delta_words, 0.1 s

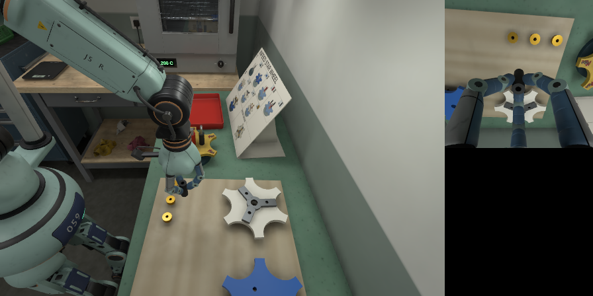R -87 474 349, -1 100 1, 45 0 89, 14, tips 0 -16 146, 13 7 146, -13 7 146. Base. Camera 631, 2 70 72, 100 -3 0

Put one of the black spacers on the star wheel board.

R right 2 down 47 near 14 tipaway 0 close 14t500510495i489492494m510493494 B500500500
